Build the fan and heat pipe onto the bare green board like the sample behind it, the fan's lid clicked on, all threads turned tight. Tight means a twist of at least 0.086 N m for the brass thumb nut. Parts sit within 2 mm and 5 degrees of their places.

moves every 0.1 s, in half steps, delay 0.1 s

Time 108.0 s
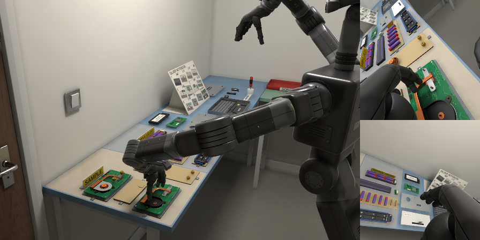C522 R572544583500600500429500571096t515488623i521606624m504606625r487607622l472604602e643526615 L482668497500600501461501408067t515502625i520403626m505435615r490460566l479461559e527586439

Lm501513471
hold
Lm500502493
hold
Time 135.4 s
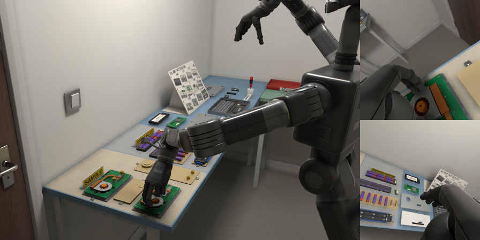C522 R571544583500600500429500571096t515488623i521606624m504606625r487607622l472604602e643526615 L481672492495600502538500592042t515481624i524425625m506422625r490458558l479459553e523592449

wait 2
Lr500499499l500500499
hold
L503500499
L503502499
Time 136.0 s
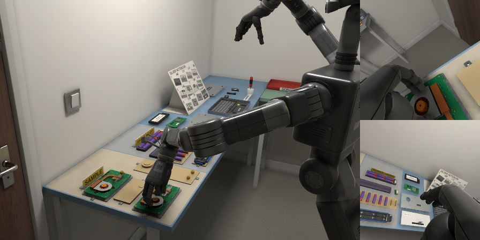C522 R572544583500600500429500571096t515488623i521606624m504606625r487607622l472604602e643526615 L481672492495600502538500592042t515480624i524425624m506421625r490457556l478458551e523592449

L503504499
hold
hold
hold
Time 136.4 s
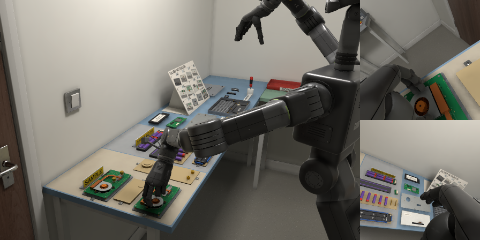C522 R572544583500600500429500571096t515488623i521606624m504606625r487607622l472604602e643526615 L481672492495600502538500592042t515481624i524425624m506422625r490457556l478458551e523592449

hold
hold
L503500499
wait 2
Li500500501r500500501l500500501
Lt501500500i500497501m500501500r500501502l501501503
L502500501500498500500t500505500i500495501m500498500r500501505l501502507
L502498501t500506500i500494500r500502505l500502505
L503490499i500493500m500497500l500501503
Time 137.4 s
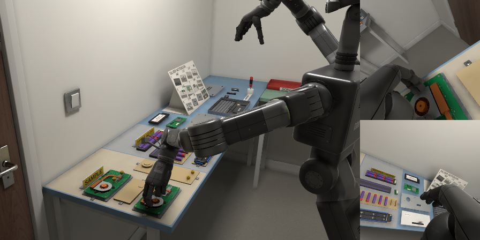C522 R572544583500600500429500571096t515488623i521606624m504606625r487607622l472604602e643526615 L481672492495600502538500593045t515483624i523425625m506421625r490458559l479460555e522592450

L504480502i500493500m500499500r500500502l500500502
L515468518501504498500i500498500r500500502
L531464540499508497500i500501500e492490514
L555472571499512497500r500500502l501500501e486498533
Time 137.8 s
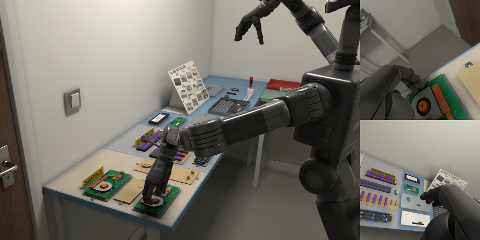C522 R571544583500600500429500571096t515488623i521606624m504606625r487607622l472604602e643526615 L482669493496600502539500592053t515487624i524418625m506419625r490459563l478460558e522591450

L572484594499512497500r500500502l501500501
L583494610499514497500
L584498612497514496500r500501501
L585498615497514496500r500501501e486530595
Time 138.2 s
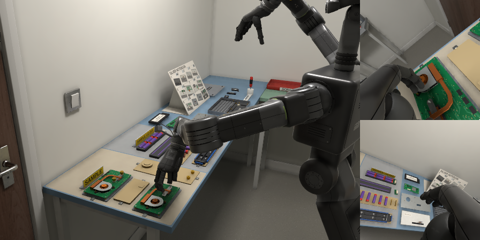C522 R572544583500600500429500571096t515488623i521606624m504606625r487607622l472604602e643527615 L495666511497600502546500589053t515487624i524419625m506419625r490459565l479460559e519595462

L583500610497514496500e491526600
L576504599499512497500e496522594
L566512584499510497500
L546518557501508498500
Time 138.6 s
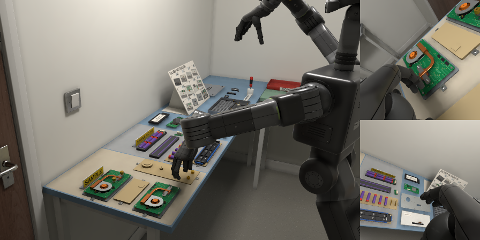C522 R572544583500600500429500571096t515488623i521606624m504606625r487607622l472604602e643526615 L511668533500600500554500584053t515487624i524419625m506419625r490460566l479460559e518600480

L527522533
hold
L505506503
L503498499500500500500
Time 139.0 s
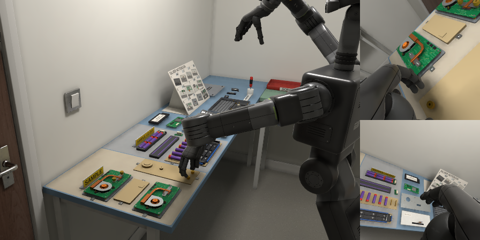C522 R572544583500600500429500571096t515488623i521606624m504606625r487607622l472604602e643526615 L514671537500600501556500583053t515487624i524419625m506419625r490460566l479460559e519602484

L503498499
hold
hold
L502502501t500497500i500503500m500502500
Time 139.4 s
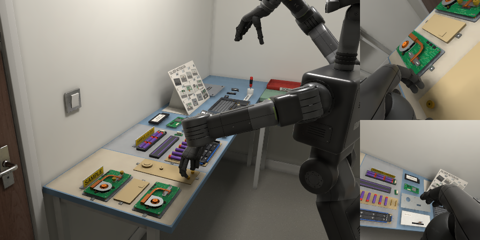C522 R572544583500600500429500571096t515488623i521606624m504606625r487607622l472604602e643526615 L514671537500600500556499583053t515487624i524419625m506419625r490460566l479460559e519602484

L500506500t500491500i500508500m500508500
L502508501t500488500i500512500m500512500
L502508501t500489500i500511500m500512500
L502510501t500498500i500501500m500501500
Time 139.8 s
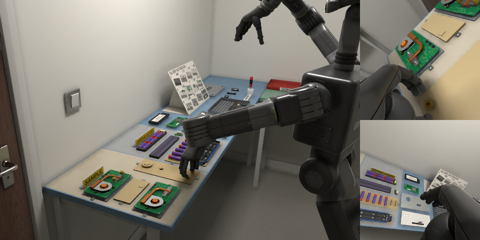C522 R572544583500600500429500571096t515488623i521606624m504606625r487607622l472604602e643526615 L514672537500600500556499583031t515476624i524430625m506430625r490460566l479460559e519603485

L502512501497500501500i500501500m500501500
L502512501t500498500i500502500m500502500
L502512501t500497500i500503500
L502512501t500499500i500501500m500501500
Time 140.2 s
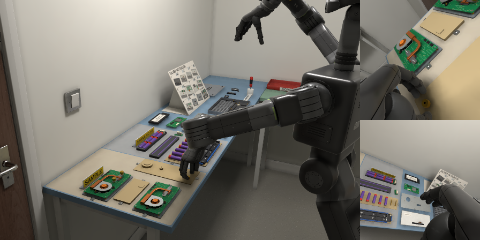C522 R572544583500600500429500571096t515488623i521606624m504606625r487607622l472604602e643526615 L514675537500600499556501583027t515475624i524432625m506432625r490460566l479460559e519604486

L503512499t500499500m500501500
Lt500495499i500503499m500503499r500500499l500500499
Lt500500501i500500501m500501500r500500501l500500501
Lt500496500i500502500m500502500r500500499l500500499
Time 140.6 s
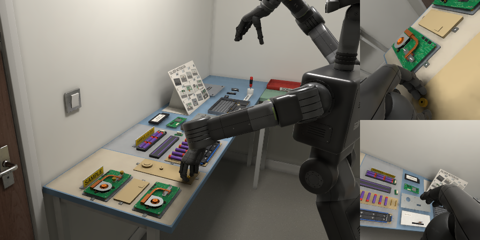C522 R572544583500600500429500571096t515488623i521606624m504606625r487607622l472604602e643526615 L514677537500600499556501583024t515473624i524433625m506434625r490460566l479461559e520605486

Lt500501501i500499501m500499501r500500501l500500501
hold
hold
Lt500501500m500499500
hold
L502496501
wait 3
Lt500496500i500505500m500503500
Lt500494500i500507500m500505500
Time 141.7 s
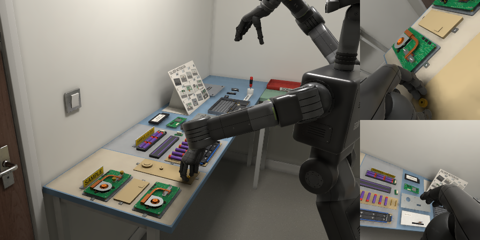C522 R572544583500600500429500571096t515488623i521606624m504606625r487607622l472604602e643526615 L513677537500600499556501583024t515473625i524434626m506434625r490460566l479461560e520605486

Li500507500m500505500
Lt500495500i500507500m500506500
Lt500495500i500507500m500506500
Lt500495500i500507500m500506500
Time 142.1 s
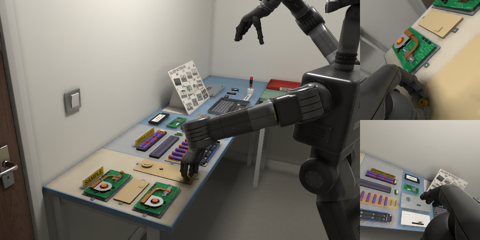C522 R572544583500600500429500571096t515488623i521606624m504606625r487607622l472604602e643526615 L513677537500600499556501583010t515466625i524442626m506441626r490460566l479461560e520605486

Lt500499500i500507499m500503500
Lt500495498i499503498m500502498r500500499l500500499
Lt501490496i499504497m500504497r500500497l500500497
Lt501490497i499502499m500503498l501500497
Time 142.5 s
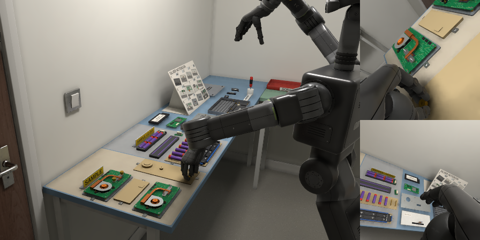C522 R572544583500600500429500571096t515488623i521606624m504606625r487607622l472604602e643526615 L513677537500600499556501583006t515465624i524445625m506442625r490460565l479460559e520605486

L503496499t501493498i499502499m500502499r500500497
L503490499t500495499i499503499r500500497l501500498
L503480499m500503499l500500498
L499468497502494501500r500500497l500500498
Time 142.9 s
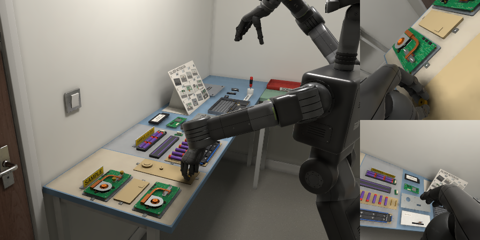C522 R572544583500600500429500571096t515488623i521606624m504606625r487607622l472604602e643526615 L513676537500600499556501583007t515465624i524445626m506442625r491460561l479460556e519605486

L496460491500488500500t500494498l500499498
L486456476500476500500t501493498r499499498
L474458460500468500500i499504499l500499498e491476470
L462472445500460500500m500504498r499499499
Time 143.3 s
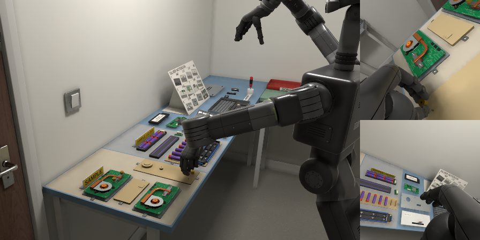C522 R572544583500600500429500571096t515488623i521606624m504606625r487607622l472604602e643526615 L510667532500600500542500591006t515465624i524444626m506442625r490459559l479459553e518601482

L456486435500460500500r500499499
L453496428500458500500r500499499
L449496426500458500500t500493498r500499499
L449498426500458500500r500499499l500499499
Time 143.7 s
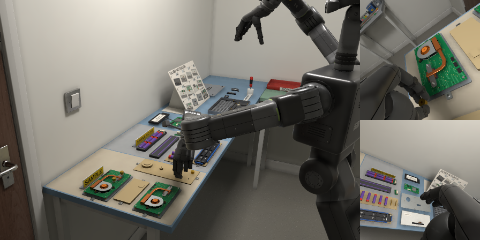C522 R571544583500600500429500571096t515488623i521606624m504606625r487607622l472604602e643526615 L502667520500600500519500598006t516465624i524445626m507442625r490458558l479459552e518599472

L451498427500460500500
L454502429498460499500t500492497r500499499
L458504436500464500500e502490471
L469510453500472500500r500499499
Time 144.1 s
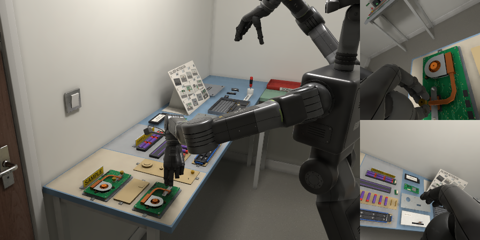C522 R572544583500600500429500571096t515488623i521606624m504606625r487607622l472604602e643526615 L493668507501600500493500600006t515464624i524445626m507442625r490457557l478458552e519598465

L480510471499482502500i499505498
L492508486
L498500495499496502500
hold
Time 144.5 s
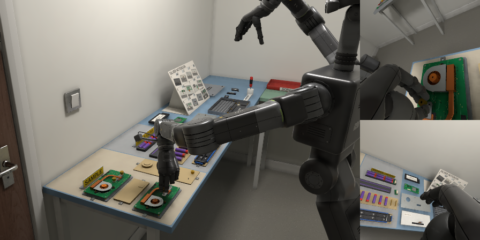C522 R572544583500600500429500571096t515488623i521606624m504606625r487607622l472604602e643527615 L489669503501600499485501599006t515465624i524445625m507442625r490457557l478458552e519598464

hold
hold
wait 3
L504502502
L504506502
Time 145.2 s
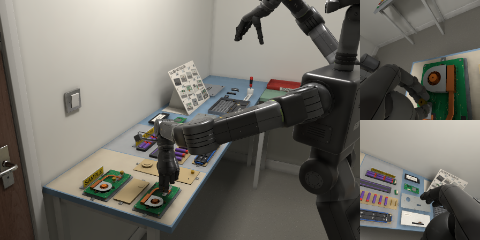C522 R572544583500600500429500571096t515488623i521606624m504606625r487607622l472604602e643526615 L490669503500600500485501599006t515465624i524445625m507442625r490457557l478458552e519598464

L502510501
L503510499
L503510499
L504510500t502492498l500500499
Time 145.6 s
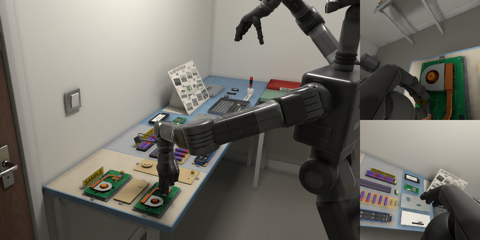C522 R572544583500600500429500571096t515488623i521606624m504606625r487607622l472604602e643526615 L490672503500600500484501599006t515465624i524445625m507442625r490457557l478458552e519599465

hold
hold
L502498501
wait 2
L502498501500516500500t501489497i498505498m499506498
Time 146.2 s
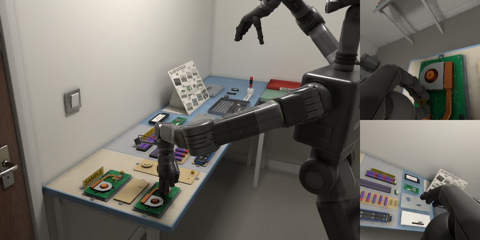C522 R572544583500600500429500571096t515488623i521606624m504606625r487607622l472604602e643527615 L490673503500600499485501599006t516464624i524445625m507442625r490457556l478458551e519599465

L502498501501538498500t501488496i498506498
L502498501503572499500
L504498502502602501500
L504498500502620501500e510470440
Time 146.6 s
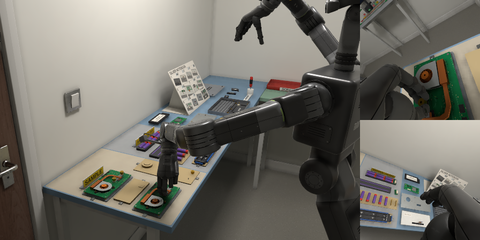C522 R572544583500600500429500571096t515488623i521606624m504606625r487607622l472604602e643527615 L490673503501600500525500597005t516464624i524445626m506442625r490457556l478458551e520597460

L504498500500624500500
L503498499500624500500
L503498499502624501500
L503498499502626501500
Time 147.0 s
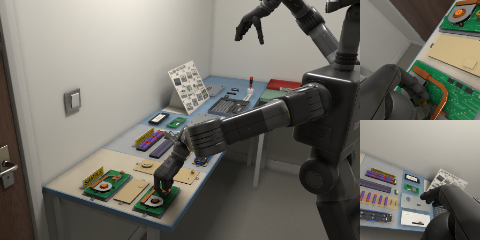C522 R572544583500600500429500571096t515488623i521606624m504606625r487607622l472604602e643526615 L490673503501600500587499549005t516464624i524445626m506443625r490457556l478458551e524591446

L503498499502626501500
L503498499500626500500
L503498499500620500500
L503498499502600501500
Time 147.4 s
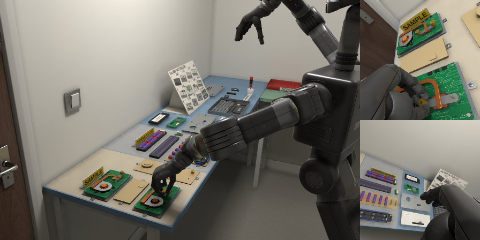C522 R572544583500600500429500571096t515488623i521606624m504606625r487607622l472604602e643526615 L490673503501600499596499471005t516464624i524445626m506443625r490457556l478458551e532584431

L501498498503578499500
L501498498501564498500t499488496
L501498498501558498500
L501498498500554500500
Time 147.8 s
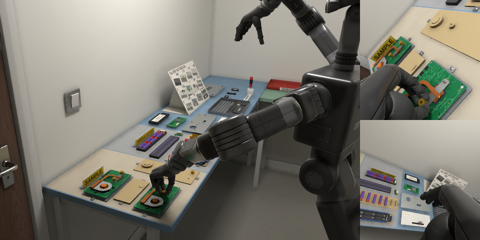C522 R572544583500600500429500571096t515488623i521606624m504606625r487607622l472604602e643526615 L490673503501600499572499430005t516464624i524445626m506443625r490457556l478458551e535581427

L500498500500550500500
L500498500500546500500
L500498500500546500500
L500498500502544501500
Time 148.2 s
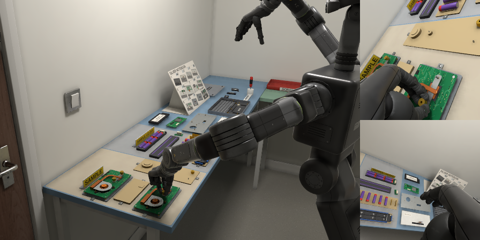C522 R572544583500600500429500571096t515488623i521606624m504606625r487607622l472604602e643526615 L490673503501600499547499412005t516464624i524445626m506443625r490457556l478458551e535581427

L500498500500548500500
L500498500500556500500
L502498501500564500500
L502498501502568501500
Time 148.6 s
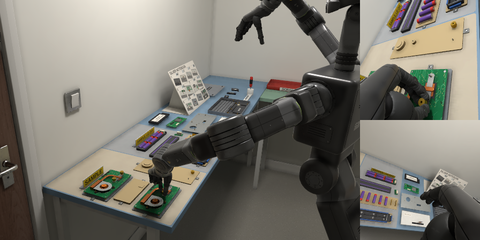C522 R572544583500600500429500571096t515488623i521606624m504606625r487607622l472604602e643526615 L490673502501600500515499401005t516464624i524444626m506443625r490457556l478458551e533583430

L500498500500580500500e471518541
L500498500500600500500
L499498502500618500500t499490497i499508497
L499498502501626498500
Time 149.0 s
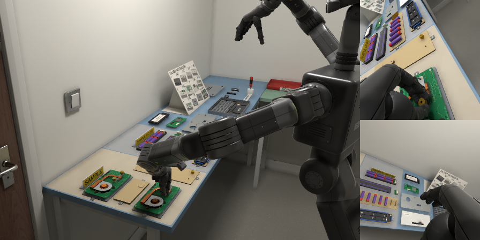C522 R572544583500600500429500571096t515488623i521606624m504606625r487607622l472604602e643526615 L490673502500600500457500410005t516464624i524444626m506443625r490457556l478458551e527587439

L501498503500628500500e453532606
L501498503498628499500
L501498503497628501500
L501498503498628499500
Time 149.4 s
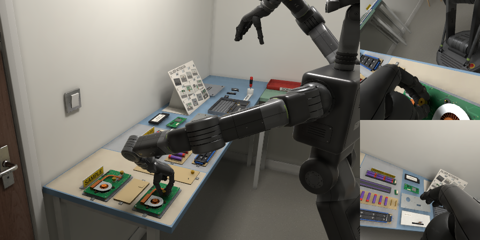C522 R572544583500600500429500571096t515488623i521606624m504606625r487607622l472604602e643526615 L490673503500600501405501469005t516464624i525445625m506443625r490457556l478458551e520592458

L501496503498628499500e481502585
L501496503497628501500
L501496503499618502500
L502496501499602502500
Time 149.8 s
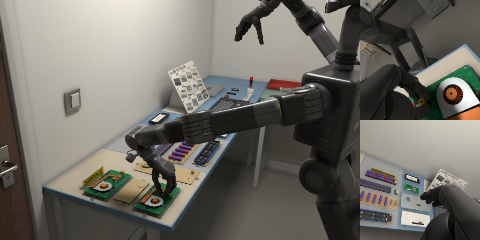C522 R572544583500600500429500571096t515488623i521606624m504606625r487607622l472604602e643527615 L489673503501600501416500554005t515464624i525445625m506443625r490457556l478458551e517592469

L502496501497572501500
L502496501497540501500
hold
hold
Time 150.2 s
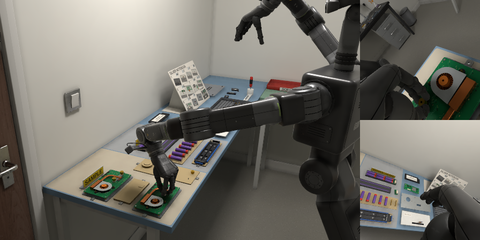C522 R572544583500600500429500571096t515488623i521606624m504606625r487607622l472604602e643526615 L489673503501600500432501573005t515464624i525446625m506443625r490457556l478458551e517592471

hold
L502496501499492502500t500494499i499503499m500503499
L502496501499484502500t501500500i500500501m500501500
L502494501500472500500t500501500i500499500m500499500
L503494499500458500500t500502499i500499499m500499499e499496497
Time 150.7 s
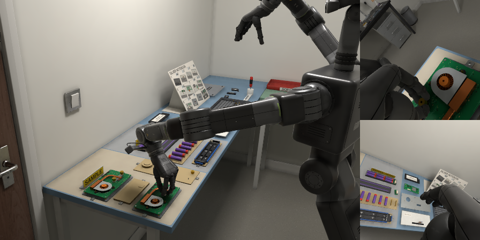C522 R572544583500600500429500571096t515488623i521606624m504606625r487607622l472604602e643526615 L489673503501600500427501569007t515465624i525444626m506442626r490457556l478458551e517592471

L503496499500428500500t500502500i500498499m500498499
L503496499499398502500t500503500i500497500m500498500
L504496497500378500500t500504500i499492500m500496500r500502503l500501503
L504496497500372500500t500503500i499493499r500501504
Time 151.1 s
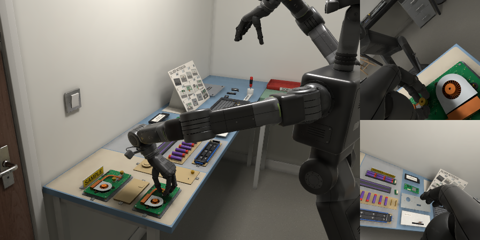C522 R571544583500600500429500571096t515488623i521606624m504606625r487607622l472604602e643527615 L489672503500600500403500525012t515467624i525441626m506439625r490457556l478458551e518593466

L504496497500372500500i499495499m500498500r500502506l501502506e521492416
L505496498500372500500i499499500r500501503l501501504
L505496498500372500500r500500502l500500503
L505498498500372500500r500500502l500500502
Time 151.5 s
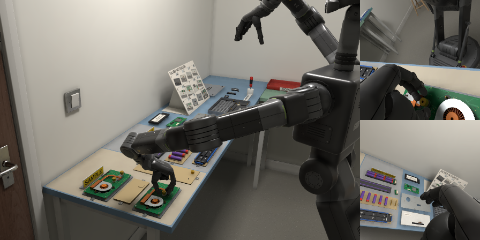C522 R572544583500600500429500571096t515488623i521606624m504606625r487607622l472604602e643526615 L490672503501600499417500445019t515470624i524436625m506436625r490459562l478460556e522591449

L504498500500372500500i500501500
L504498500499376502500r500500502
L506496501499392502500r500500502l501500501
L506496501501416503500
